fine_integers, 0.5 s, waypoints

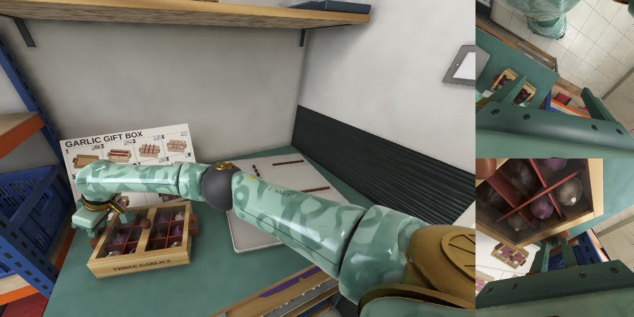R 676 31 91, 31 30 -90, -70 71 0, 24. L 311 155 417, 0 0 -100, 0 100 0, 110. Base. Head -40 32. Camera 160 -58 534, 65 -55 -53, -65 -76 0
67563,3083,9060,-10283,25159,2341,2403,31110,15548,41680,21,-31390,23,11000,0,0,0,-7014,5551

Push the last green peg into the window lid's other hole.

57612,-13429,11311,-7995,27169,1490,2403,31077,15535,41693,21,-31399,21,11000,-5,5,0,-7011,5552
